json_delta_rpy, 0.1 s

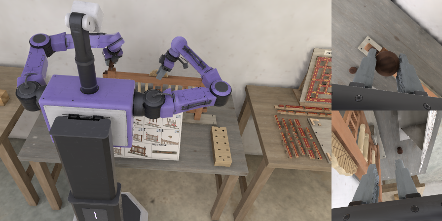R 429 -263 405, 0 42 -91, -100 1 1, 30. L 517 12 406, 41 23 -88, 49 -87 0, 35. Base. Camera -744 -264 1276, 72 -3 -69, 2 -100 7

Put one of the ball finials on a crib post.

{"left": {"position": {"x": 0.4, "y": 0.1, "z": -2.5}, "grip": 0.00}}
